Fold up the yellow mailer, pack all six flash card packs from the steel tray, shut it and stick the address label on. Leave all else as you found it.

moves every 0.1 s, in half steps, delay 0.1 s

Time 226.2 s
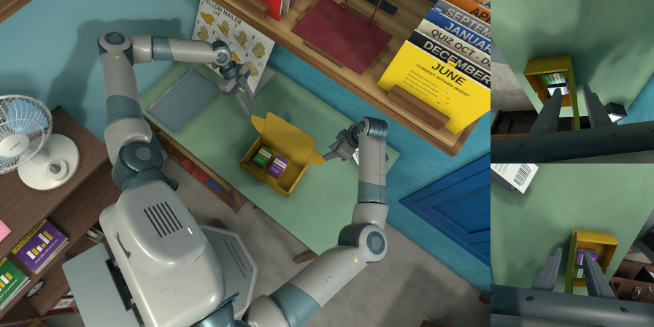C570 R578785366476596511443495418040e576723274 L505789416541585466557505582040e397709421

hold
hold
R490534499 L515530483
R481570503e480532513 L530560469
R474596504e473544517 L541584460
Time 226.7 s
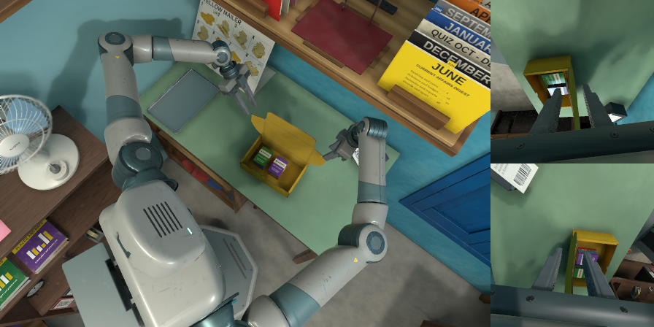C570 R578786366476596511443495418040e576723275 L506790416541585466557505582040e398709421

R476596508 L542582462
R480572506 L531562471
R487542501 L519536481
R492518498
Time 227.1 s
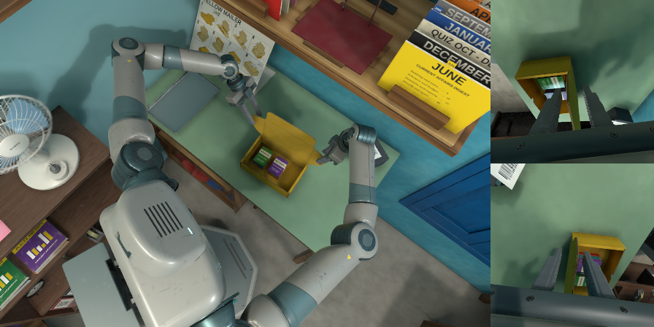C570 R575800367475596511443494418040e573730276 L512803411541585466558505582040e405716422

hold
L500500496
R499498498500500500460 L501500497502500499460
hold
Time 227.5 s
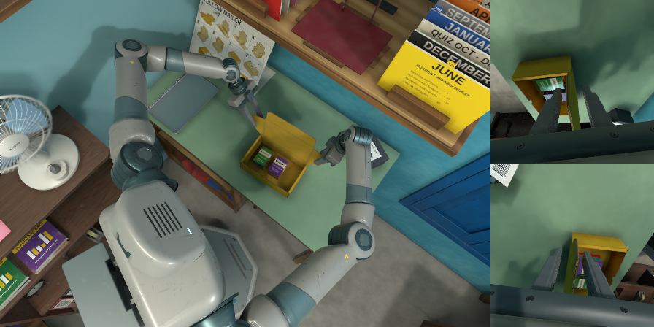C570 R574803367476596511443495418040e572731276 L513805410541585466557505582040e406718422

R498498497
L500498496500500500500
hold
hold
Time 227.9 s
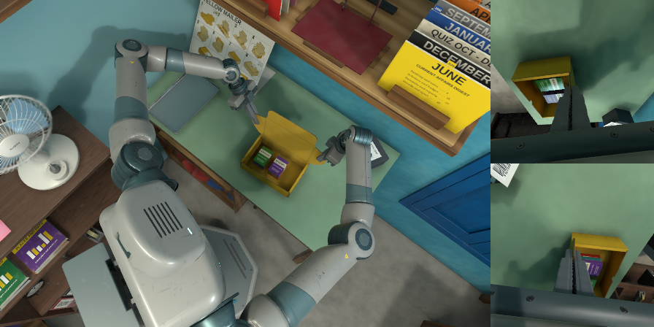C570 R574803368476596511443495418002e572731277 L513805410541585466558505582002e406718422

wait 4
R494498490502516499500 L497498492502484499500
R489498486503530498500 L494498487504468500500
R486496481504544495500 L491498482506456498500
R484498482505548497500 L490500480506452498500
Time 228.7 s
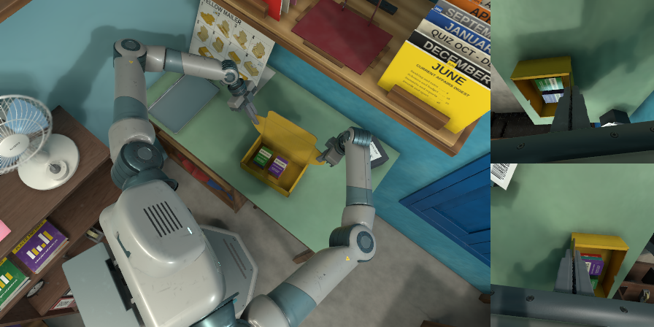C570 R573803367477597513437496422002e573732274 L513805409543585470552504585002e404717422

R482498483505550497500 L491500478505450497500
R482498483507550496500 L491500478507450496500
R482498483507550496500 L491500475507450496500
R480498484508550497500e510520460 L491502475506450494500
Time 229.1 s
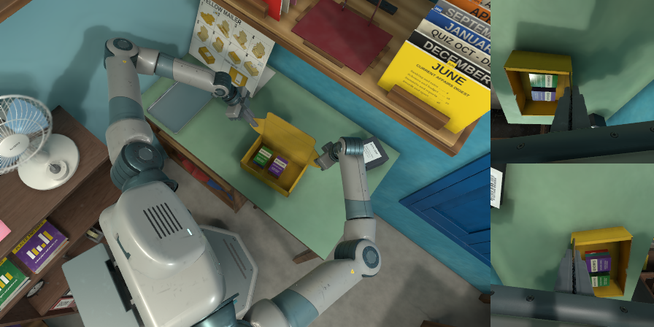C570 R571803364485597521419500441002e577737265 L511805406551585486528500596002e399715421

R480500484508552497500 L494502475506450494500
R482500486508552497500 L496502474506450494500
R482500486509552499500 L498502475506450494500
R480500487509550499500 L498502475505450492500
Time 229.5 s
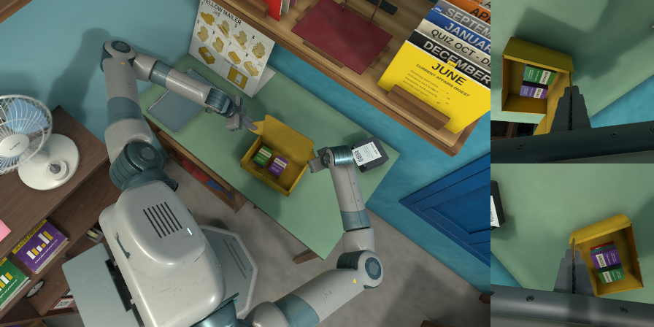C570 R568803362494596529406504465002e578741258 L510805403556583504501495600002e396717419

R481500488509550499500 L501504476505450492500
R479500489510550501500 L502504477504450491500
R479500492510550501500 L502504477504450491500e540566492
R479502492510550501500 L503504479504450491500
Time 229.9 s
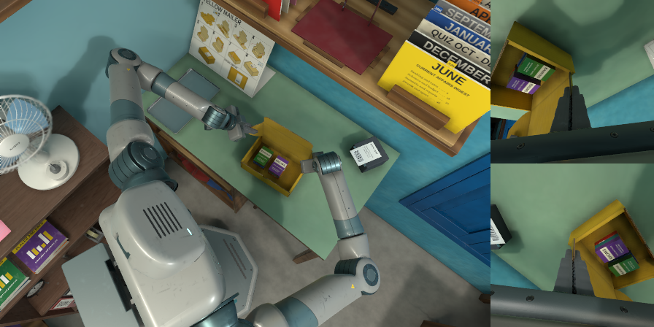C570 R565804361504594534401506492002e577746254 L510806400556580521473493596002e399725418

R478502495510550501500 L503504479504452491500
R478502495513550501500 L504504481503452489500
R478502495513548501500 L506504480503452489500
R478502495513548501500 L506504480504452488500
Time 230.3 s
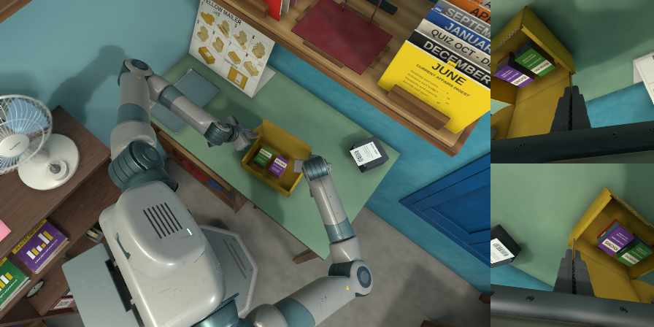C570 R562804360513592537402506520002e574752253 L511806397552577538448494585002e406737416

R479504497515546502500e469538503 L505506478505452485500
R477504498517546501500e467542500 L505508478507452484500
R476506496522546501500e465546496 L505508478507454481500
R477508493523542500500 L502510477511456479500
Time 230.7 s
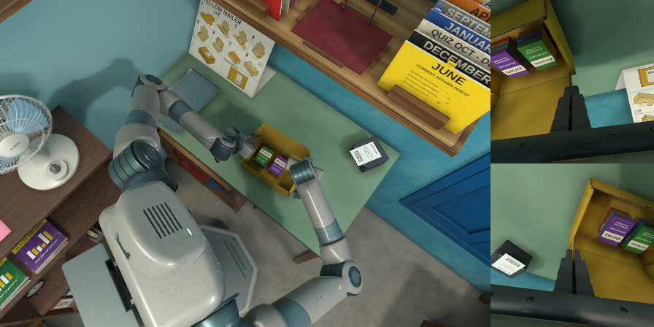C570 R559805360523589540411503546002e569758253 L512807394546572552427497568002e414751410

R477512491527534495500 L498514478517466478500
R479518485530522488500 L493518478523478476500
R480522479535510480500 L488524477532490475500e499554453
R482526476536500475500 L485528476537500477500
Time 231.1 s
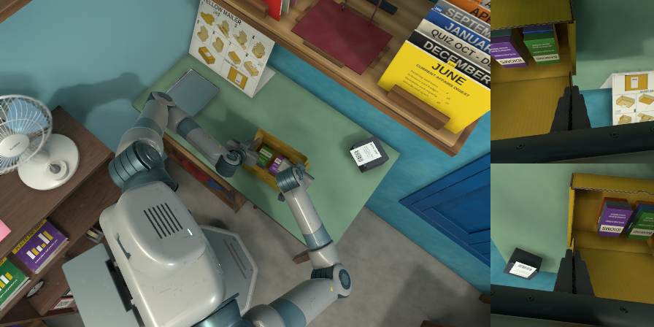C570 R557807359535582546422498563002e563767250 L512809391542561567415502552002e419764401

R484530475536492470500 L483530477542506476500
R487532475536490468500 L483532480544508480500
R487532475536490468500 L484534482544508480500
R488532477535490469518e468540426 L484534482543508482500
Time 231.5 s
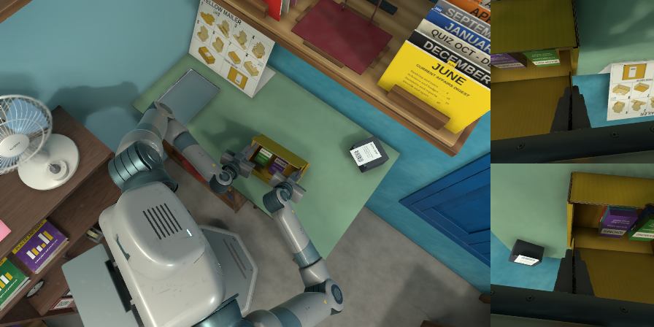C570 R554812356545565561421497561002e559775237 L510813389550540577416503554002e417771395

R489524483524492478500 L489526486532506487500
L491516489
R497504495506498494500
hold
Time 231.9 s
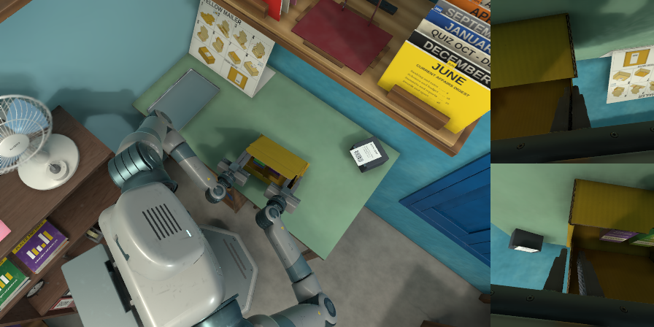C570 R553816353550548572418499558020e554781228 L508817387556519581418500557002e415775390

hold
hold
hold
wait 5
R479478466
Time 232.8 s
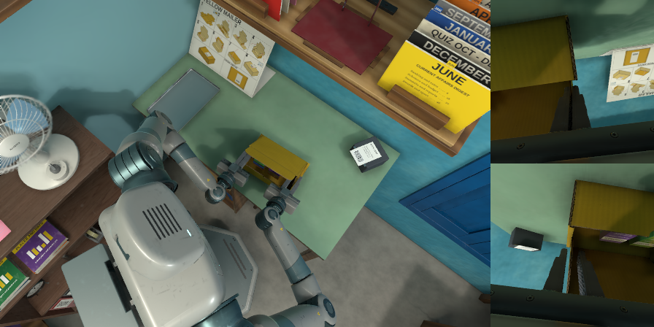C570 R553817353551547572418500557020e554781227 L508818387556518581418500557002e415776389

R461456437497498499500
R455444417493492497500e520490449
R466440420488486496500
R490446435481478493500
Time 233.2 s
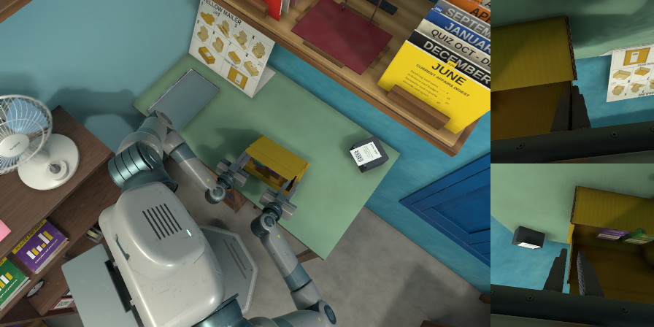C570 R548811344549548572417502556020e554781222 L508818387556518581418500557002e415776389

R507452451475472490500
R520458461471466488500
R527460464468462487500
R531460466466462488500e596392487
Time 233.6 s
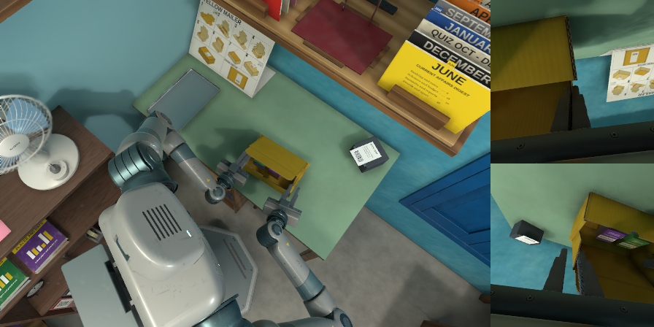C570 R548804337541555573410512542020e564773217 L508818387556518581418500557002e415776389

R532458468466462488540e593384494
R529458479466462488540
R528456492466460488539
R525452513466460488500
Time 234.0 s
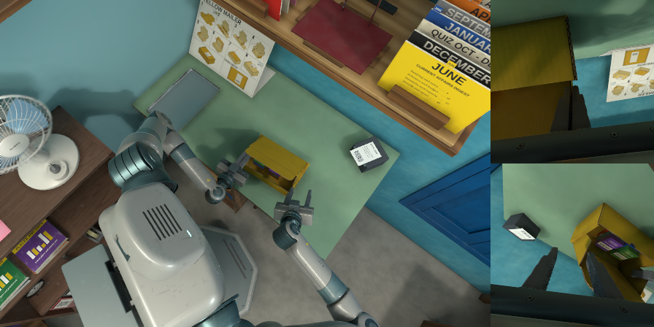C570 R553798332531565569405524519060e578756215 L508818387556518581418500557002e415776389

R520446532466460488500
R519442549466462488500
R516440559465462489500 L499500498
R514442564465462489500
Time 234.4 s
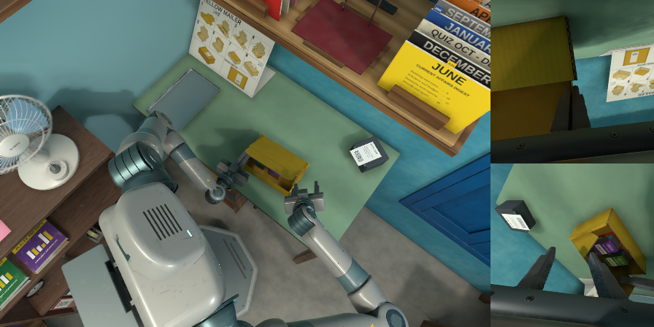C570 R557790338521576562405532494064e588738223 L508818387556518581418500557002e415776389

R508444566466462488500
R494454563466462488500
R477464562466462488500e491402614
R455480559466462488500
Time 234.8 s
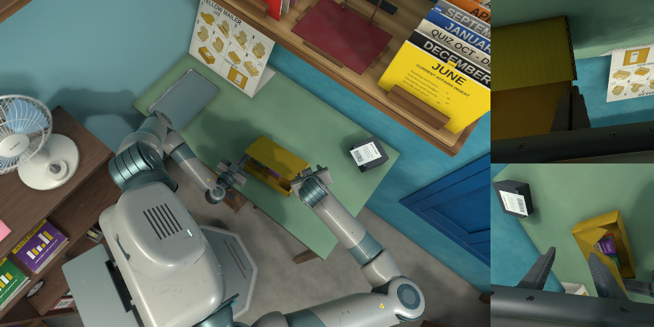C570 R558782348514585550411534468064e592720240 L508818387556518581418500557002e415776389

R437494558466462488500
R425506557466462488500
R417510557468462487500
R415512556468462487500
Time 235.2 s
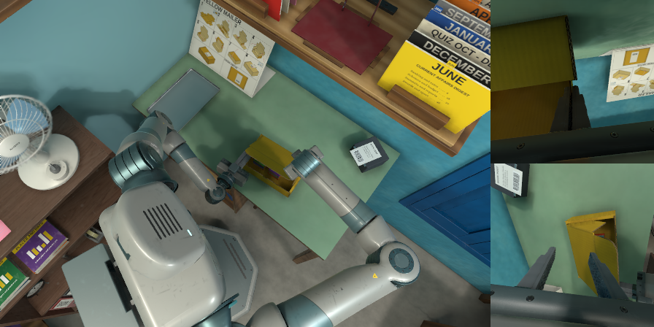C570 R549781358511592537423531445064e588709259 L508818387556518581418500557002e415776389

R414512552468462487500
R421516543472466489500
R429522530476472492500
R443532510484480493500
